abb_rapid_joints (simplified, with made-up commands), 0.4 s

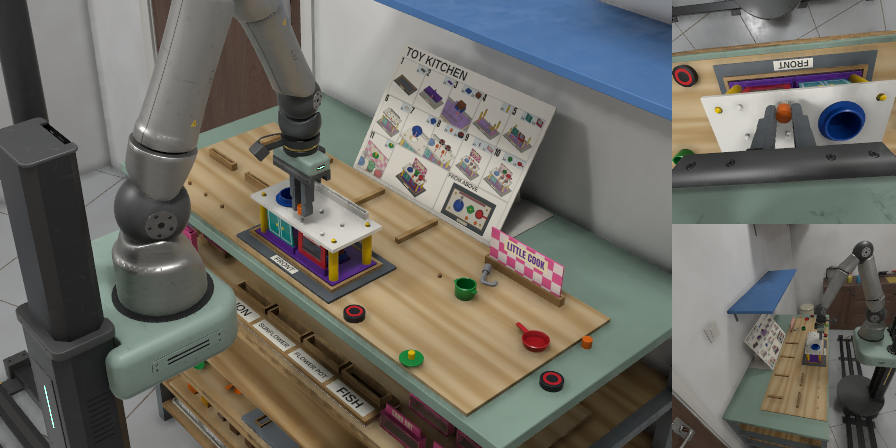R joints 17 15 29 137 -15 31 24, 371 55 142, 0 -1 -100, -1 100 -1, 17. Torso joints 549. Base. Camera -540 -1154 1094, 53 65 -55, 77 -64 0
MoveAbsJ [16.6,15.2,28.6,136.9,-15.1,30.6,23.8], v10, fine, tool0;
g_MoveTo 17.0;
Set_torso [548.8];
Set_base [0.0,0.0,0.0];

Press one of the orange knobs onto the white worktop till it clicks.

MoveAbsJ [16.5,15.6,28.5,137.3,-15.2,29.6,23.9], v10, fine, tool0;
g_MoveTo 0.0;
Set_base [0.0,0.1,0.0];
